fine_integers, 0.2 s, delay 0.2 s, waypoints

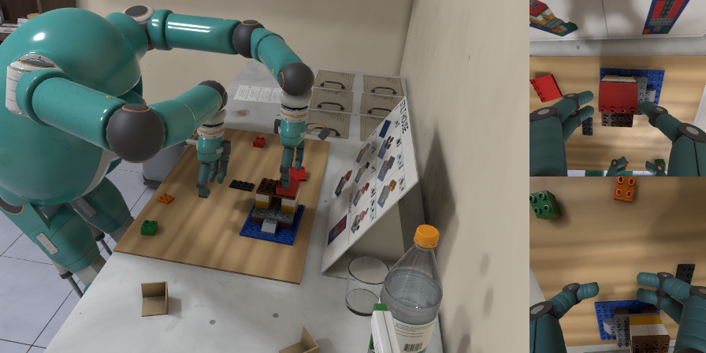R 400 -87 80, 0 -1 -100, 2 100 -1, 46, tips 0 -32 130, 12 31 131, -12 31 130. L 578 -40 129, 0 2 -100, -2 -100 -2, 67, tips 0 42 145, 12 -42 146, -12 -41 146. Base. Camera 738 -1040 739, -18 83 -52, 97 24 4
40013,-8745,8013,346,31373,-120,4590,0,-3205,12958,1151,3110,13070,-1151,3080,13041,57804,-3978,12879,-31253,341,-38,6657,0,4222,14475,1151,-4159,14636,-1152,-4131,14622,0,0,0

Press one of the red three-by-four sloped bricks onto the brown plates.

40053,-8703,8065,454,31406,-102,4585,0,-3248,12994,1151,3120,13060,-1152,3091,13031,58137,-6986,13479,-31678,-2,3599,7837,0,4783,14511,1152,-4717,14630,-1151,-4688,14615,-67,-20,2
